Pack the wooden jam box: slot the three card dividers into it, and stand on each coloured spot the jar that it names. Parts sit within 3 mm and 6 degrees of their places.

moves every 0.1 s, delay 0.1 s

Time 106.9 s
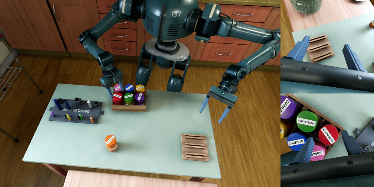C553 R470699401519596480428500431063e423665476 L576673350456565438418500557076e660628429

R500519499
R499516499
R500512500
R500509500
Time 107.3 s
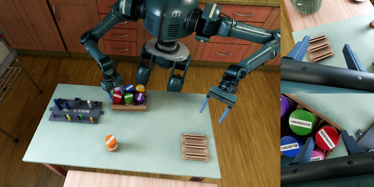C553 R470706401519596480428500431063e424667477 L576673350456565438418500557076e660628429

hold
hold
R500500500
R500500500500500500460
R500500500500500500460
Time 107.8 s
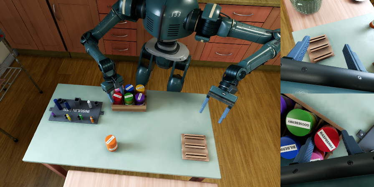C553 R470707401519596480428500431063e424667477 L576673350456565438418500557076e660628429

R500500500500500500460
R500500500500500500460
R500500500500500500490
R500500500500500500490
R500500500500500500490
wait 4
R500499500
R501498501
R502499501
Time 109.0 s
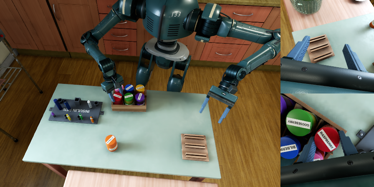C553 R470707401519596480428500431052e424667477 L576673350456565438418500557076e660628429

R502501501
hold
hold
hold
